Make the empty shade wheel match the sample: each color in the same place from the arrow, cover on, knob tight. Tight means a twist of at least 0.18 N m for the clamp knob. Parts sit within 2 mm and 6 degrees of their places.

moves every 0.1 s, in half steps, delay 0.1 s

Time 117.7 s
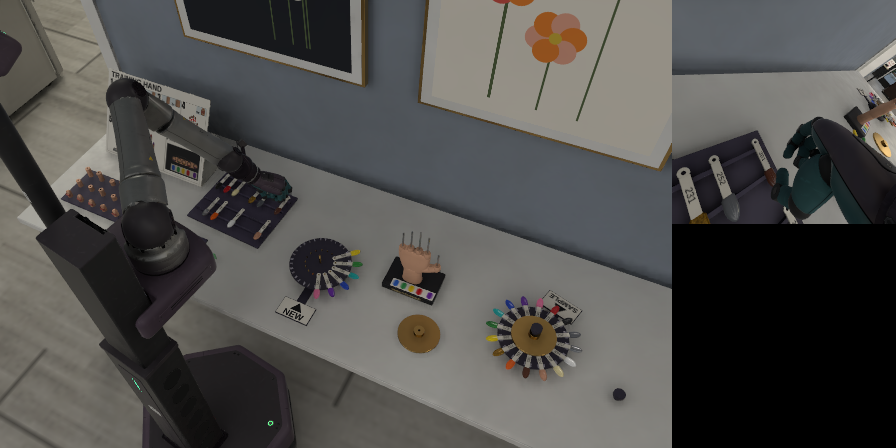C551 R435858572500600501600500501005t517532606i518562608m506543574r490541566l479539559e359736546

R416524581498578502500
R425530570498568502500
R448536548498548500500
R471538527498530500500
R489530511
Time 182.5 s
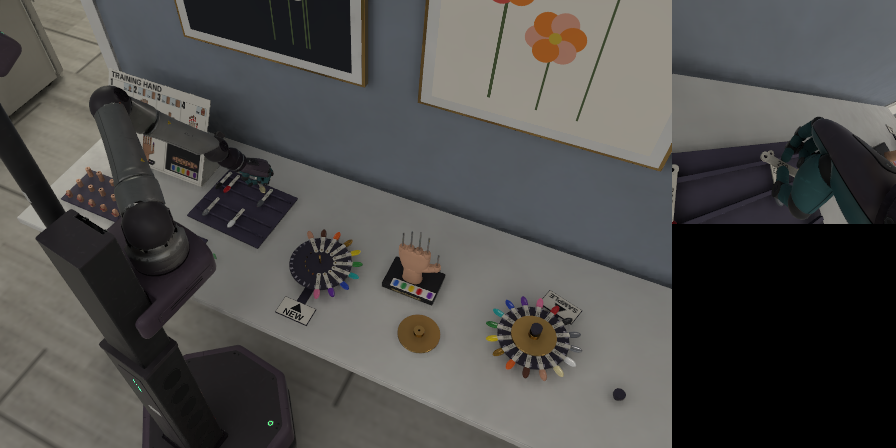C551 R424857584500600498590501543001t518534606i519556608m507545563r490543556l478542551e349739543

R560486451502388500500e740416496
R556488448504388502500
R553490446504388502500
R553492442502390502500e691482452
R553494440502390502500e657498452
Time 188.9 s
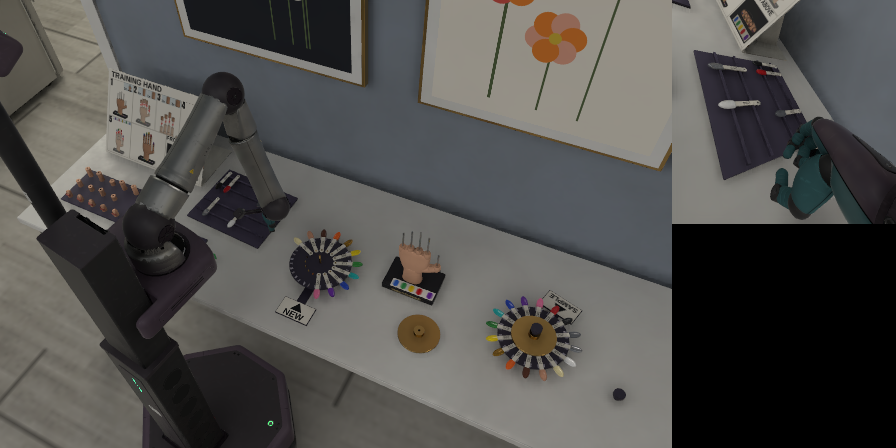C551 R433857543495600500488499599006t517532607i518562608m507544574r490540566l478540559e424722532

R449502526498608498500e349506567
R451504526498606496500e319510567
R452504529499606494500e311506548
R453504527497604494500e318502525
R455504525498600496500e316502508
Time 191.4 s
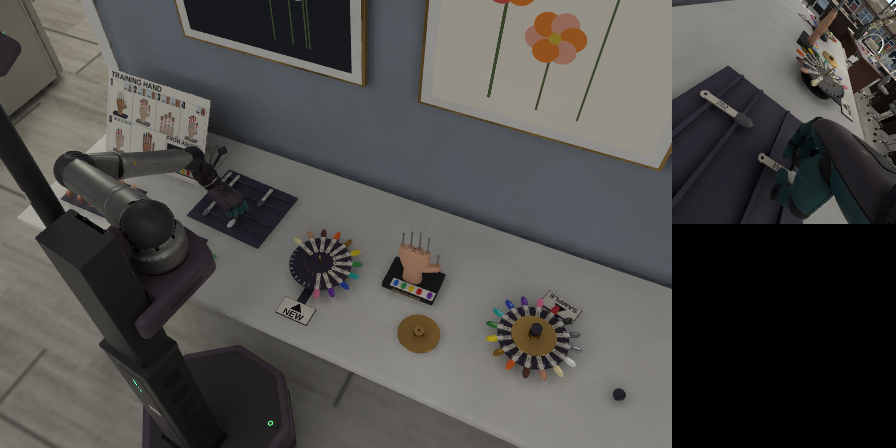C551 R404867562500600500586500450006t517532607i518562608m507544574r490540566l478540559e318775524

hold
R500506496
R500512496
R500518496
R502518496
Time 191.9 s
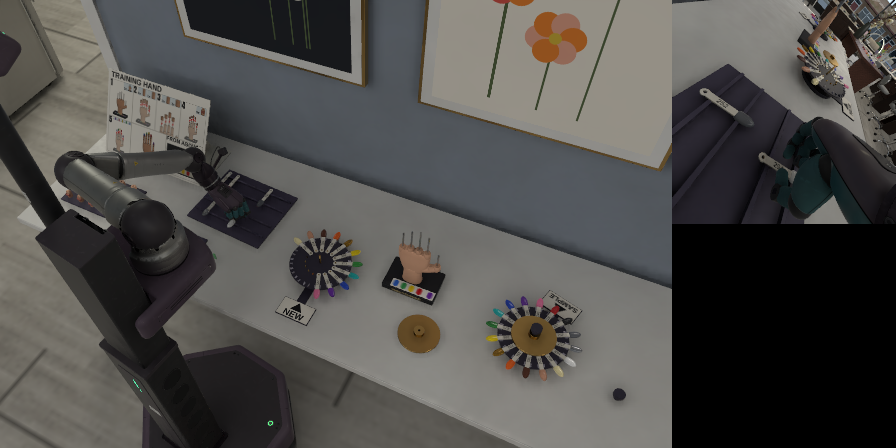C551 R404868562500600500586500450006t517532607i518562608m507544574r490540566l478540559e318775524

R502516496
R500512498
hold
R500502498
hold
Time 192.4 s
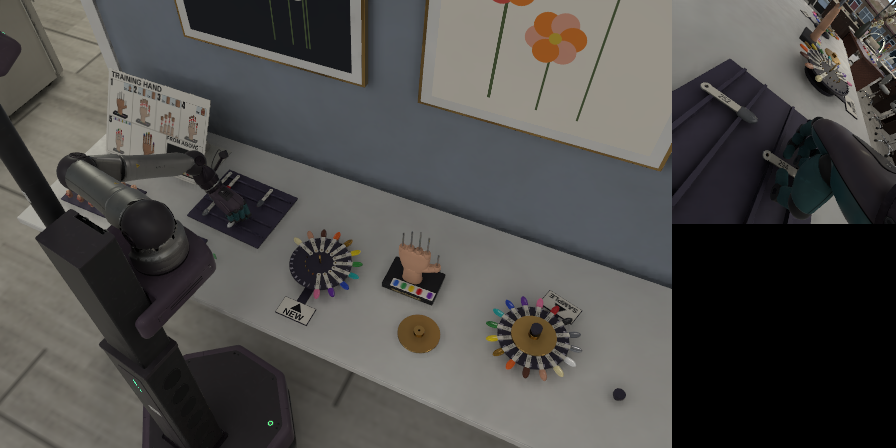C551 R404871562500600500586500450006t517532607i518562608m507544574r490540566l478540559e319777524

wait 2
Rt500505500i501494500
hold
Ri501494500
Rt500501500
R500500498t500500498i500497498
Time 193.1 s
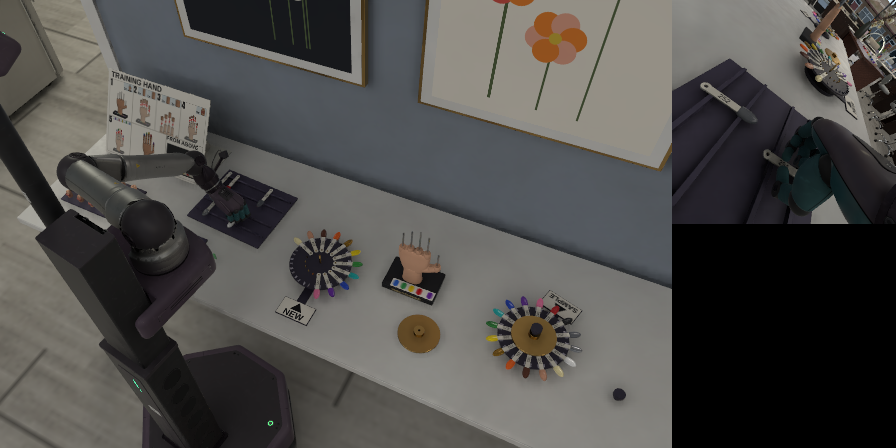C551 R404871562500600500586500450000t517535607i519557609m507544574r490540566l478540559e319777524

Rt501502497i501495496m500500497r500500497l501500498
Ri501496497
Rt501505498i501495498m500500497r500500497l501500497
R500498498t500505498m500500497r500500497
R500490498m500500497r500500497l500500498
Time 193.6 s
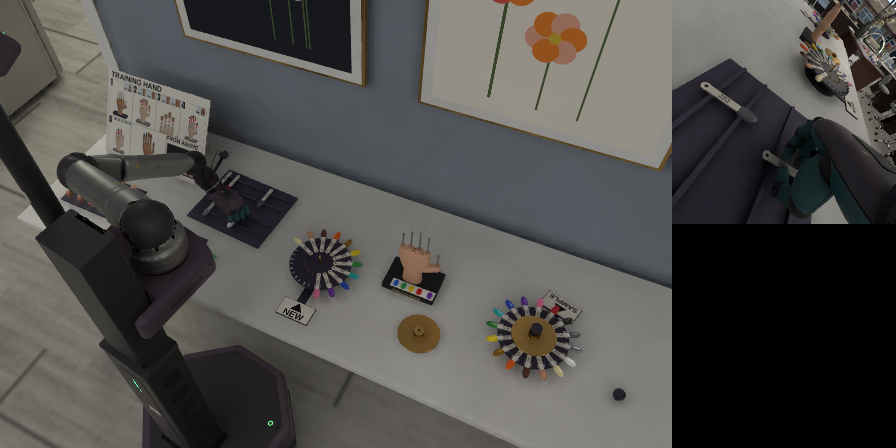C551 R404871562500600500586500450001t518534606i519556608m507544571r490540563l479540557e319777524

R500484498m500500497r500500497l500500498
R500474498e491490493
R500470498m500500497r500501497l500501498
R500476498
Rm500500497r500501498l500501498
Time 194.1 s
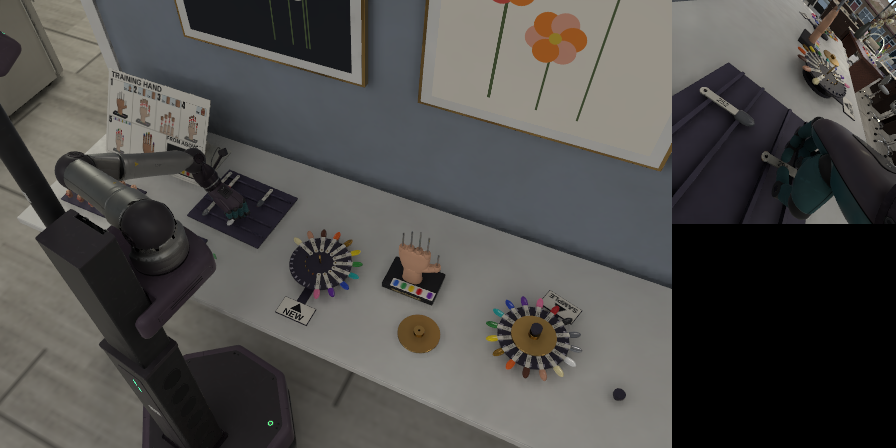C551 R404868562500600500586500450001t517534606i519556608m507544567r490540559l479540554e318776524

hold
Rm500501498r500501499l500501498
hold
hold
R505486495500502500500r499501499
R511472489500508500500
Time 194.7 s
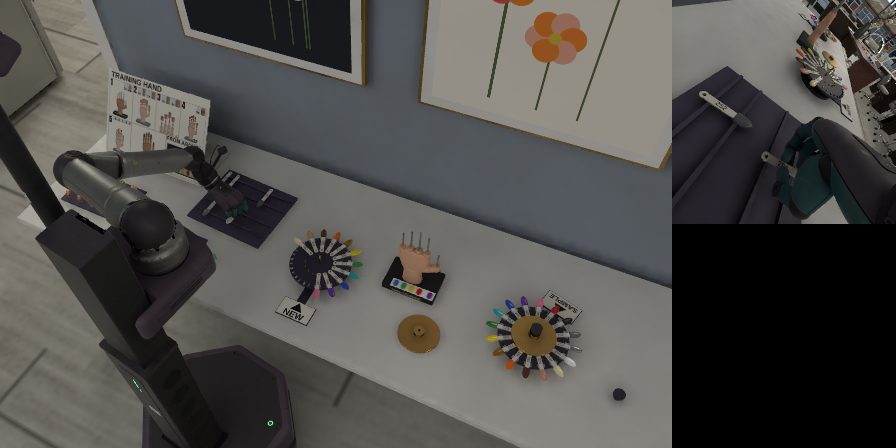C551 R404866562500600500586500450001t517534606i519556608m507545563r490542557l478542551e317775524

R529460475500522500500
R547456459498538500500
R567460442498556502500e545484548
R581466431498566502500e567492562
R590474424498574502500e582496570
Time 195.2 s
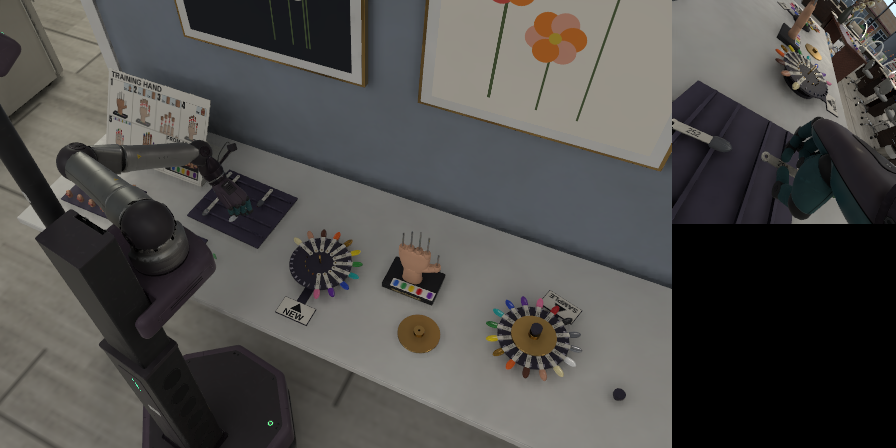C551 R411859557500600500576500435001t517534606i519556608m507545563r490542556l478542551e321771528

R592480420498578502500e596494574
R594486421500578502500e610500573
R594490419500578502500e624500571
R594496419500578502500e633506564
R594498419500578502500e648506558
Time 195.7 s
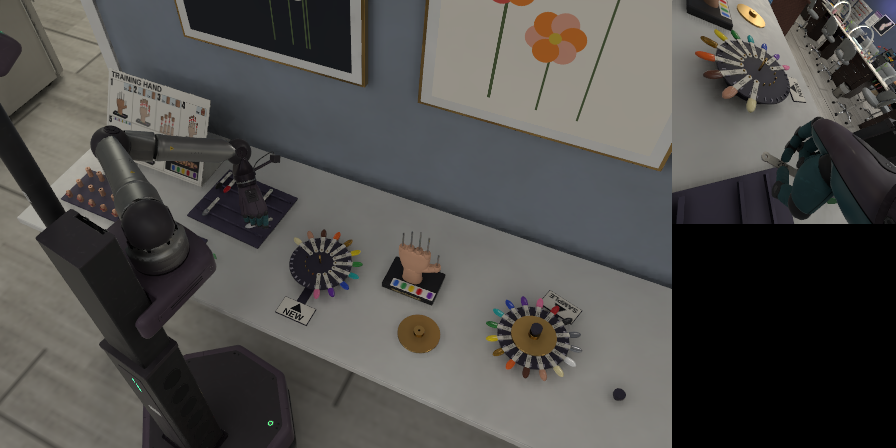C551 R430855541498600500531500405001t517534606i519556608m507545563r490542556l478542551e341770543

R594502419500578502500e656514547
R592506418500578502500e661514535
R585512426500572502500e654514522
R574520432500562502500e640514511
R552528452502544502500e607522501
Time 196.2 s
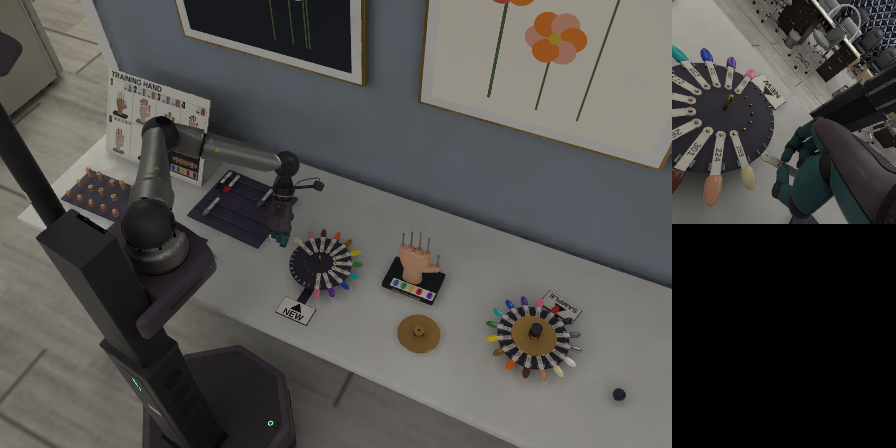C551 R449856524496600501475500403001t517534606i519556608m507545563r490542556l478542551e373772552

R532532470502528502500
R514524486
R505514493
R502504498500500498500
R500500498
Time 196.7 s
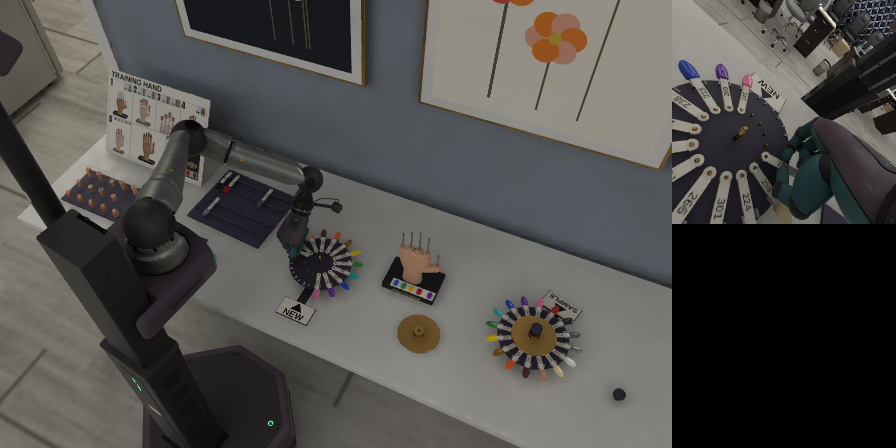C551 R456861518495600502455500411001t517534606i519556608m507545563r490542556l478542551e388775552

hold
hold
hold
R500500498498504498500
R500500498496508496500
R500500498497510494500
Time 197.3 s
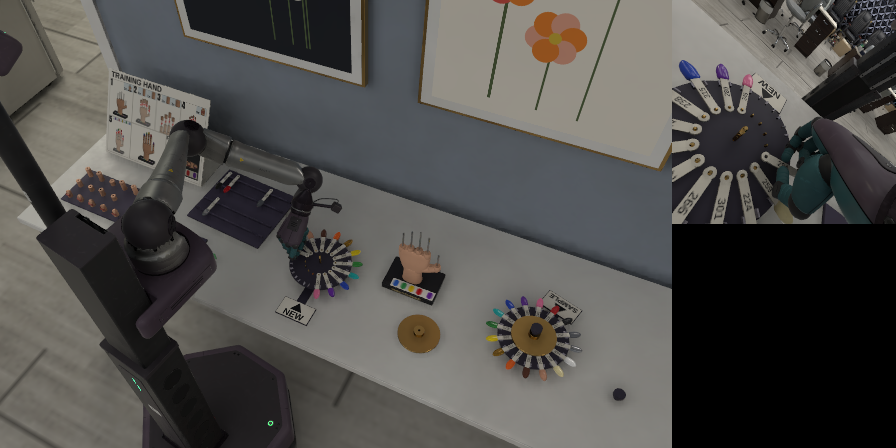C551 R456862518496600502455500411001t517534606i519556608m507545563r490542556l478542551e387776552

R500502498
R500504498
R500506498500502500500
R500508498498502500500
R500510498498500498500
